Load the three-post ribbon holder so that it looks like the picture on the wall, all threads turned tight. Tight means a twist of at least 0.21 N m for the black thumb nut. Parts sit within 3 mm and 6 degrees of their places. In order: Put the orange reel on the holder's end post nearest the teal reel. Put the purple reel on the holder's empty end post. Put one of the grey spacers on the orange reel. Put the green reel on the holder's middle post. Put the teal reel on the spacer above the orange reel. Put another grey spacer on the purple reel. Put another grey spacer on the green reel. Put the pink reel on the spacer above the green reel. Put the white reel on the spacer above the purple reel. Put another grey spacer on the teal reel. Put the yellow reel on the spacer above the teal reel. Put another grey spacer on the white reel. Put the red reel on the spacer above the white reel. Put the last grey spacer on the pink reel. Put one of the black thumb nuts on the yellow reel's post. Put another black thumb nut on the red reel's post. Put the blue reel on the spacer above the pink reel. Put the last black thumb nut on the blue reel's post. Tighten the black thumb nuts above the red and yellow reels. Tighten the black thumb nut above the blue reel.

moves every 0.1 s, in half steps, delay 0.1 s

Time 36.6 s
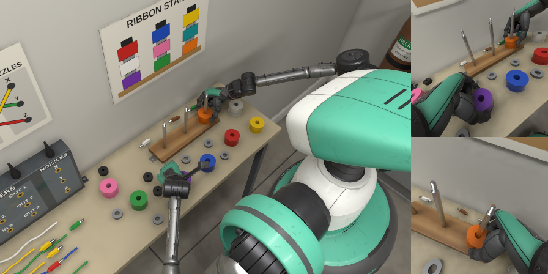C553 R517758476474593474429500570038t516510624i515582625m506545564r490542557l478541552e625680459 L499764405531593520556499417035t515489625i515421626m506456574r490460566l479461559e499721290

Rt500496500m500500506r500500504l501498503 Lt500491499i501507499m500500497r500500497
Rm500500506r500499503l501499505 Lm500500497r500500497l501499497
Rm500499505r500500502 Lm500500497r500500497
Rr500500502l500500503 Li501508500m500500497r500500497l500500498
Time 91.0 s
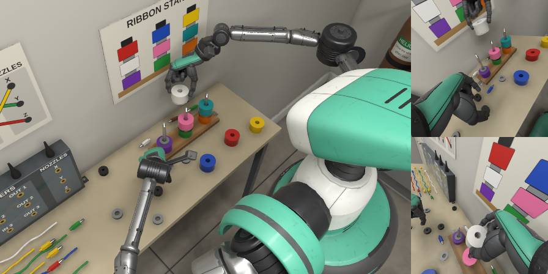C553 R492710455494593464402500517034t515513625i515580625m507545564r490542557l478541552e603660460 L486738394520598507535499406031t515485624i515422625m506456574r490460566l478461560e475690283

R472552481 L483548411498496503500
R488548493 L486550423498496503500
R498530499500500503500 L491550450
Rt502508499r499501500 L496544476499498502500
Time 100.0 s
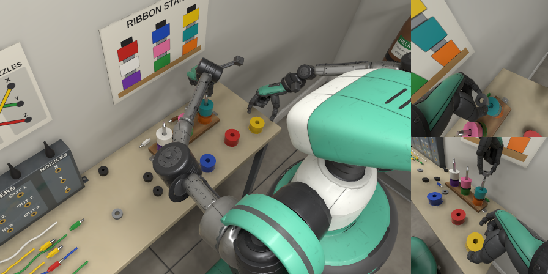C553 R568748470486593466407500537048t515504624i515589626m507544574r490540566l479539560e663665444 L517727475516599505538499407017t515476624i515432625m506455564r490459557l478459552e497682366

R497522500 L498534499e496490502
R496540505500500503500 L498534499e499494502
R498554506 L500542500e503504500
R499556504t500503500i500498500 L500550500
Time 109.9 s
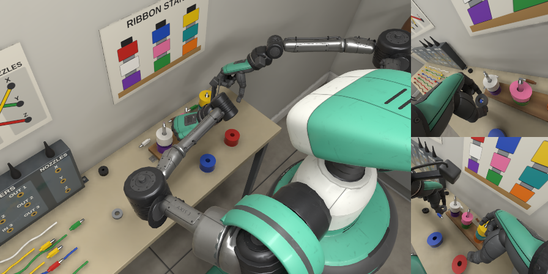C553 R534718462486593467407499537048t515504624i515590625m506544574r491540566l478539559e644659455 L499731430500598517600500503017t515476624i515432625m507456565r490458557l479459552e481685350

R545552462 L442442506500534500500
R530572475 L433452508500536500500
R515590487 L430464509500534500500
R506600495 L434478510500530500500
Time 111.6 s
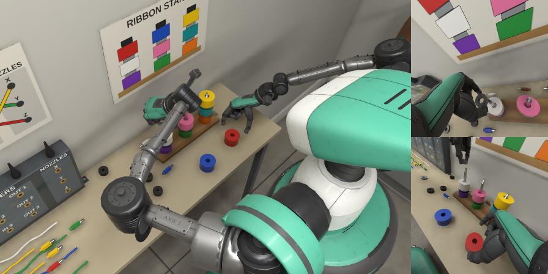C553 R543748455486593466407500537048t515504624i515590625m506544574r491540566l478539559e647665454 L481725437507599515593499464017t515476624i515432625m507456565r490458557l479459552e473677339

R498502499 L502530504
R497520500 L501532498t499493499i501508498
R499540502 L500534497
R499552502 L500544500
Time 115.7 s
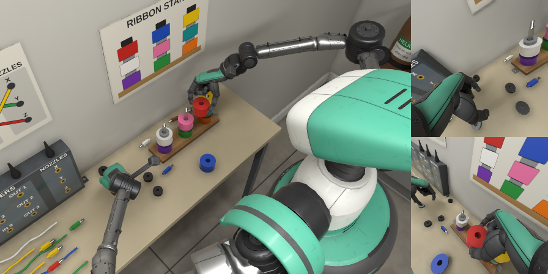C553 R509717452486593466407500537034t515513625i515579625m506545565r490542558l478541553e621657461 L455751388514598511565499424031t515484624i515422625m507456574r490460566l479461559e470675284

R412474493 L470516447500516500500
R431500494 L484508472
R451526495
R474542498t499508499i501492500r500501499l500501499
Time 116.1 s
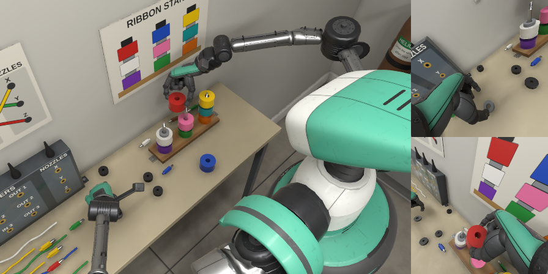C553 R490712450486593466407500537034t515513625i515579625m506545565r490542558l478541553e604655460 L449755376515598509556499417031t515484624i515422625m507456574r490460566l479461559e473672276

R490542500 L502500501500500500500
R499528502
hold
hold
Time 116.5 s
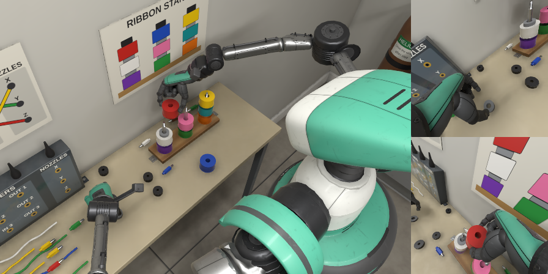C553 R487720450486593466407500537034t514513624i515579626m506545565r490543557l478542552e599659459 L449755376515598509556499417031t515484624i515422625m507456574r490460566l479461559e473672276

hold
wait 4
R503500500
Rt502507499
hold
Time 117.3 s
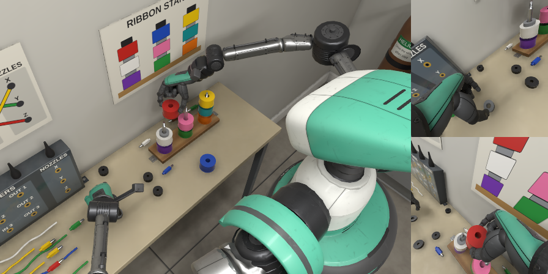C553 R487720450486593466407499537034t514513624i515579626m506545565r490543557l478542552e600659460 L449755376515598509556499417031t515484624i515422625m507456574r490460566l479461559e473672276

R500498500
R498498496
R489496481e485490496
R481494465e479488494
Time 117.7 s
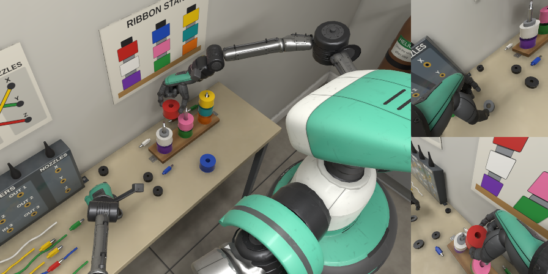C553 R487720450486593466407499537034t515513624i515579626m506545565r490543557l478542552e600659460 L449755376515598509556499417031t515484624i515422625m507456574r490460566l479461559e473672276

R477494457e471488492
R479500458e478492493
R485510473e479500494
R494520488e490506497 L501500498
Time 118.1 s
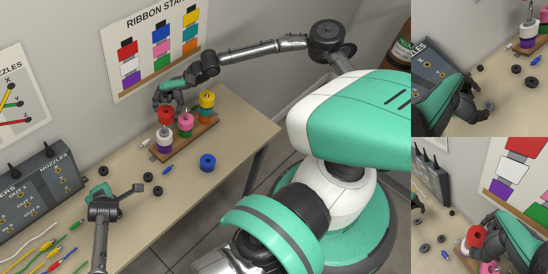C553 R483720442486593466407499537034t515513624i515579626m506545565r490543557l478542552e595657458 L449755376515598509556499417031t515484624i515422625m507456574r490460566l479461559e473672276

R500530497e491512498 L505520496
R501532498e496512499 L506540495
R500538500 L505552494498500499500
R500544500 L502554494t500497500i500503500
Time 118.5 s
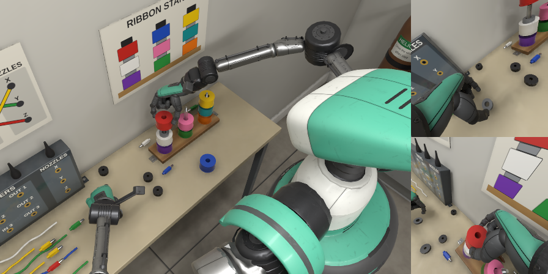C553 R482725440486593466407499537034t515513624i515579626m506545565r490543557l478542552e593658458 L449759375515598509556499417031t515484624i515422625m507456574r490460566l479461559e473673277

R500542500 L500546497t500496500
R503534500t500508500 L500532500t501492499i501507499m500500497r500500497l500500498
R503520500 L502516501t500499500i500502500m499500500r499500500l500500501
Lr500500501l500500501
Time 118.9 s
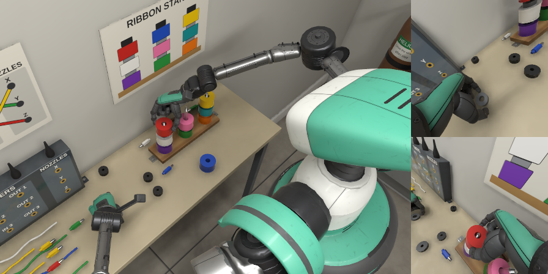C553 R482733440486593466407499537034t515513624i515579626m506545565r490543557l478542552e592662457 L449768375516598508556498417025t515480624i515425625m507456573r490460565l479461559e472676280

Li500498500m500500502
Lt500502500i500498500
Rt500505499i501494499 Lt500499500i500502500
Rt500502500i500498500 Lt500496500i500504500
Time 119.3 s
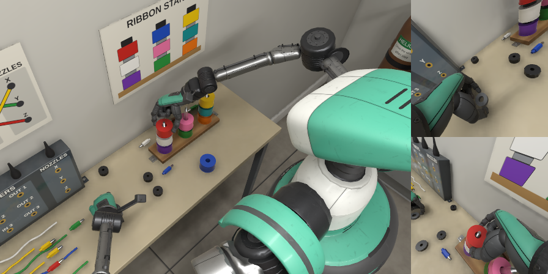C553 R482734440486593466407499537034t515513624i515580626m506545565r490543557l478542552e592663457 L449768375515598508556498417024t515480624i515426625m506456574r490460566l478461560e472676280

Rt500499500i500501500
Rt500499500i500501500 Li500504500
Rt500498500i500502500 Lt500495500i500504500
Rt500497500i500502500 Li500504500
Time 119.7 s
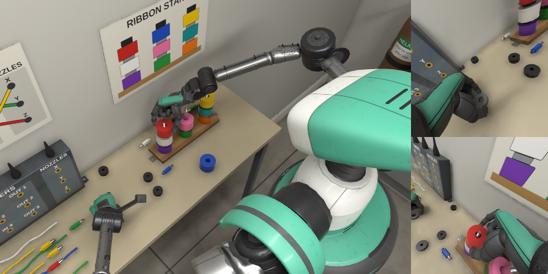C553 R482734440486593466407499537036t514512624i515582626m506545565r490543557l478542552e592663457 L450768375515598508556498417021t515478624i515429625m506456574r490460566l478461560e472676280

Rt500494500i500505500m500500501r500499501l500499501 Lt500495500i500504500
Rt500494500i500506500m500499505r500498503l501498503 Lt500498500i500501500
Rm500500506r500498504l500499502 Lt501494499i501504499m500500499r500500498l501500499
Rm500500506r500499506l501498503 Lt501492498i501506498m500500497r500500497l501500497
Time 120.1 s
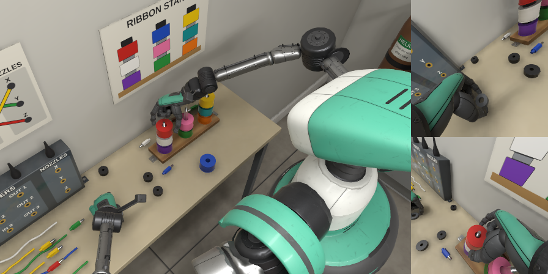C553 R482734440486593466407499537045t514506624i515587626m506544568r490541559l478540554e592663457 L450768375515598508556498417019t515478625i515431625m506456574r490460566l478461560e472676280

Rm500500505r500500505l500499505 L498504499t501491498i501507498
Rm500499503r500500504 L498492499i500506499m500500497r500500497l500500497
L500482500m500500497r500500497
Rr500500501l501500501 L499482502m500500497l500500498
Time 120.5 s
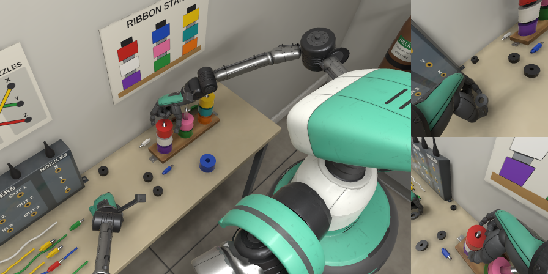C553 R482734440486593466407499537046t514505624i515588626m506544574r490540565l478539559e592663457 L450767374516598508556498417017t515476624i515432625m507456570r490460562l479461556e472676280

L500490500m500500497r500500497l500499498
hold
Lm500500497r500499498l500499498
R500496500 L502496501
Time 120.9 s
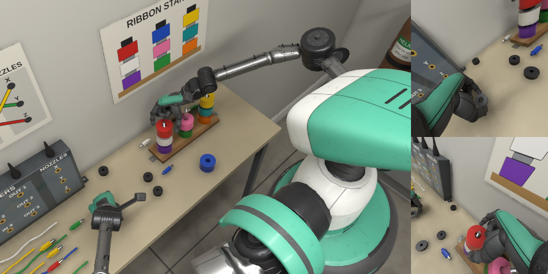C553 R482734440486593466407499537046t514505624i515588626m506543574r490540566l479539559e592663457 L450765374515598508556498417017t515476624i515432625m507456567r491460559l479460554e472675279

R501478498 L502474501
R504454498500498500500 L502448504t500493499m500499499r499499499l500499499
R511438496e516470505 L507424513
R523438493501496498500t500503500i500499500e524462506 L516416522
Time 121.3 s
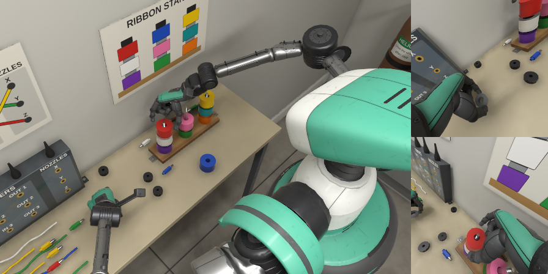C553 R482728440486593466407499536046t514505624i515588626m506543574r490540566l479539559e593661458 L450759375515598508556498417017t515476624i515431625m507455565r490458558l478459552e473674277

R534448489t500509500i500493500e532468507 L521416534
R545462484503496500500t500511500i500490500 L527424546e489484517
R556484480504496498500t500501500i501500500 L536434561
R566498477t501506500i501496500m500500499r500500499l500501499 L540440572
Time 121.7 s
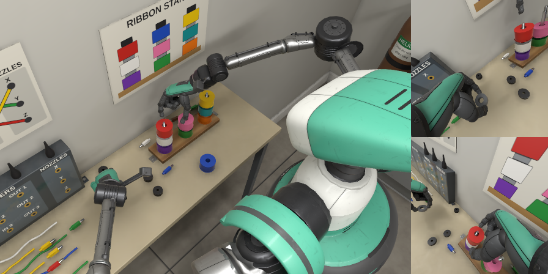C553 R492718437487594468406499534034t515514624i515581626m506543574r490540566l479539559e602653460 L455741385515598509556499417018t515476624i515431625m507455564r490458558l478458552e471670279

R579520473501496498500t500502500i500496500m500500501r500500501l500500501 L549452581
R589532470501494498500t500503500i499496500m500500501l500500501 L553458589
R593540468502494497500t500501500i500498500r500500501 L554460593
R593542468502496497500t501507499i501494499m500500498r500500498l500500498e571516500 L553462594e481498589
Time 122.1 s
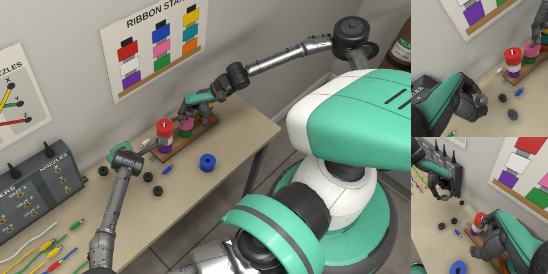C553 R506723432489594469405499532030t515516624i515578626m506543574r490540566l479539560e613655461 L464733400516598508556498417018t515476624i515431625m507455564r490458558l478458552e468671289

R594544467502496497500t500501500i500499500m499500500r500500499l501500500e572518495 L552462593502500501500e486494593
R591544467501494498500t500499500m500500501e573524491 L553460592
R585548469501494498500m500500501r500500501l500500501e567526489 L556462591
R571548474501496498500 L554460593
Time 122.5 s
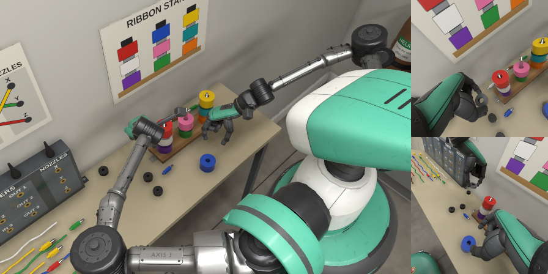C553 R525732426491595471404499529028t515517624i515577626m506543574r490540566l479539560e628659460 L475725419515598509556499417018t515476624i515431625m507455564r490458558l478458552e465670308

R546550483 L554464593
R522542492 L552462593
R507526498 L550468589
R501510498 L546478581e529486583
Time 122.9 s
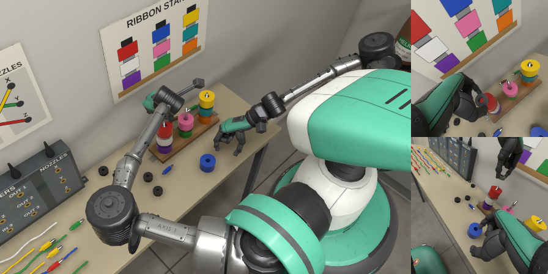C553 R534742423491595471404500528029t515517624i515577626m506543574r490540566l479539560e635664458 L486717439515598509556499417018t515476624i515431625m507455564r490458558l478458552e467669329

L537504564e528498568
L526528545e523508546
L516544525e516522525
L507542511
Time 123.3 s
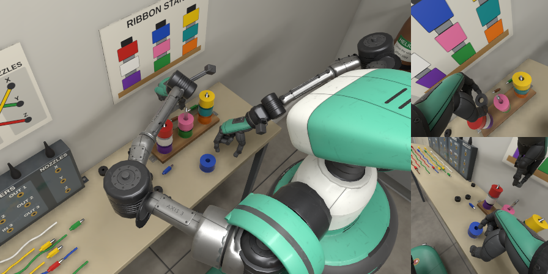C553 R534742423492595471404500528029t515517624i515577626m506543574r490540566l479539560e635664458 L493721451515599508556499417018t515476624i515431625m507455564r490458558l478458552e474669344

L502528501
hold
hold
L500500500
hold
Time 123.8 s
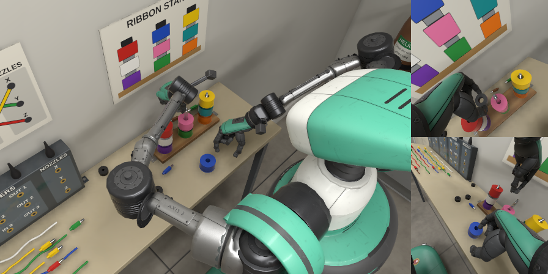C553 R534742423492595471404500528029t515517624i515577626m506543574r490540566l479539560e635664458 L493724452515598509556499417018t515476624i515431625m507455564r490458558l478458552e474671345

hold
hold
L516502512
R500500500 L530506523
L536512528
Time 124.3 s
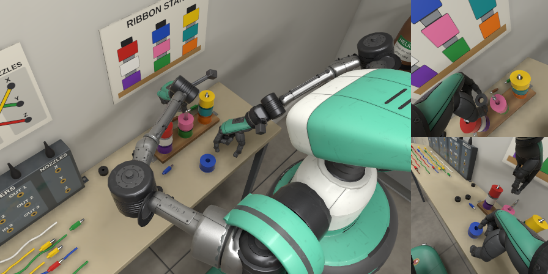C553 R534742423492595471404500528029t515517624i515577626m506543574r490540566l479539560e635664458 L495725453515598509556499417018t515476624i515431625m507455564r490458558l478458552e475672346

L527516524
L515522514
L505528504
L498532499t499494499i501507499
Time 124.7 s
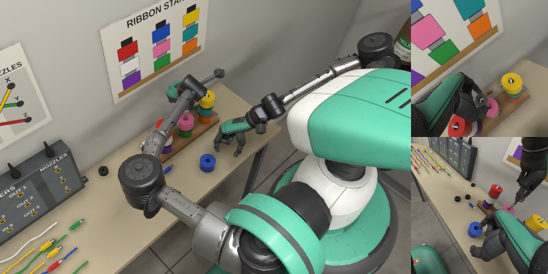C553 R534742423492595471404500528029t515517624i515577626m506543574r490540566l479539560e635664458 L500729457515598509556499417018t515476624i515431625m507455564r490458558l478458552e479674351

L498536499e503510502
L500542500
L500550500
L500548500
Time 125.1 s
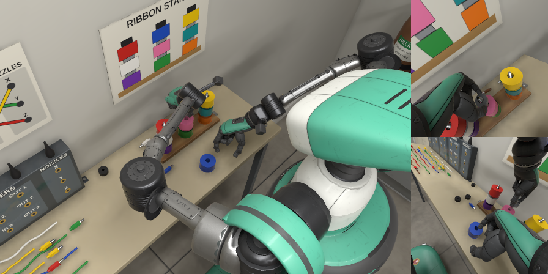C553 R534742423492595471404500528029t515517624i515577626m506543574r490540566l479539560e635664458 L500737457515598509556499417018t514476624i515432625m507455564r490458558l478458552e480676351

L498538499t501495499i501505499
L498520499t500498500i500502500
Lt500501500i500499500
L501502498t500501500i500498500
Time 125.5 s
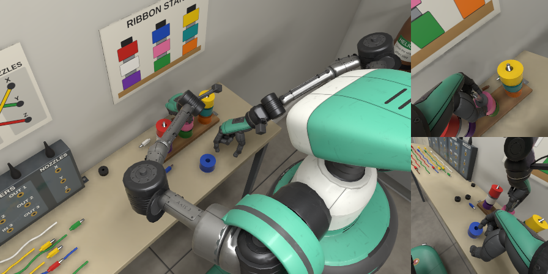C553 R534742423492595471404500528029t515517624i515577626m506543574r490540566l479539560e635664458 L500743457515598509556499417018t514477624i515431626m507455564r490458558l478458552e481680351

Lt500502500i500498500
L500502500t500503500i500498500
Lt500507500i500494500m500500502r500500501l500501501
Lt501509500i500491500m500501505r500501504l500502504
Lt501509500i500491500m500501507r500501504l500500503
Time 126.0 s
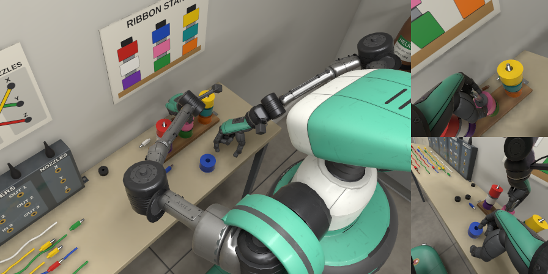C553 R534742423492595471404500528029t515517624i515577626m506543574r490540566l479539560e635664458 L500743457515598509556499417022t514479624i515428625m507455565r490458558l478459552e481680351

Lt501504500i500497500r500500504l500500503
Lt501499500i500501500m500500504r500499503l500500502
Lt500498500m500500503r500500502
Lt500498500r500500502l501500502
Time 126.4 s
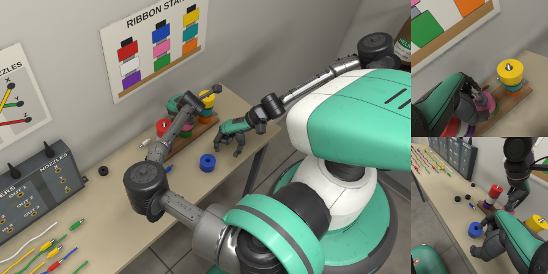C553 R534742423492595471404500528029t515517624i515577626m506543574r490540566l479539560e635664458 L500743457515598509556499417033t515486624i515421626m507456572r490459563l478460556e481681351

hold
Lr500500501
L498494499r500501501l500501501
L500472497500502500500
L498446496500504500500r500501501
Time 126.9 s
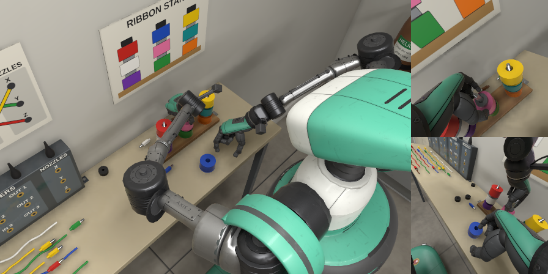C553 R534742423492595471404500528029t515517624i515577626m506543574r490540566l479539560e635664458 L499743457515598509556499417030t515484624i515422626m507456574r490459565l478460559e481680351

L493426489501506498500e480462487
L488420480501506498500i500501500
L478424470501506498500t500499500
L471436462501506496500
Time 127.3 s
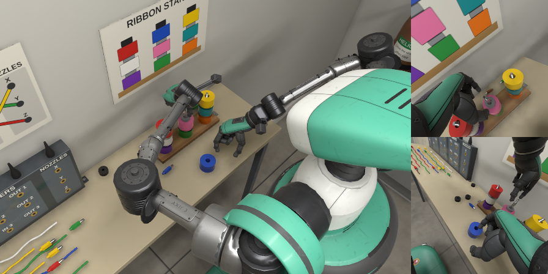C553 R534742423492595471404500528029t515517624i515577626m506543574r490540566l479539560e635664458 L498728454516598509553500415030t515484624i515423626m507456574r490460566l478461559e477674348

L464450452501508496500
R496498499 L459464443501508496500
R475494493503498500500 L450480434501508498500e467486421
R450490489507496498500 L442492425501508498500
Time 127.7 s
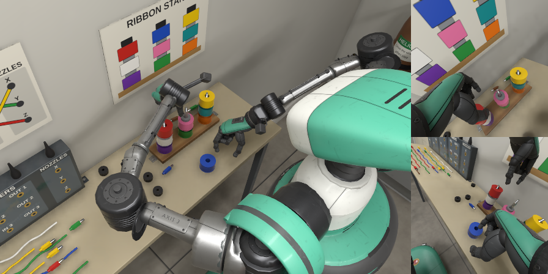C553 R533742423492595471404500528029t515517624i515577626m506543574r490540566l479539560e635664458 L490718444519598510548500412029t515484624i515423626m507456574r490460566l478461559e470670337

R422486483510496497500 L434506416501508496500
R405482479511498499500e386488510 L430516410501508496500
R396482475511498499500 L428520406501508496500
R394480476511496499500 L430520405501510496500
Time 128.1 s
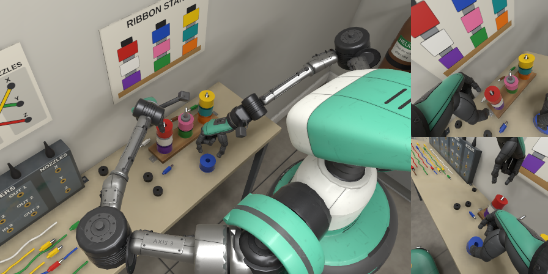C553 R517739419494597477403500525029t515517624i515577626m506543574r490540566l479539560e618663461 L477720427521597510543500410029t515484624i515423626m507456574r490460566l478461559e465670318

R397480476512496497500 L430522405501510496500
R396478477514496498500 L431522406501508496500
R399482477511496499500e395486466 L431520406501508496500e513492419
R400488478511496499500e404488461 L430520408501508498500
